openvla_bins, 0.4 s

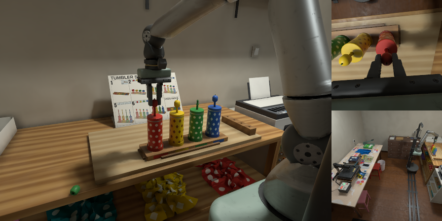R -41 -31 674, -1 95 32, -91 12 -40, 22. Base. Camera 419, 1 -95 -33

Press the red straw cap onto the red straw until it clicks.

128 138 132 128 128 128 0 128 128 128
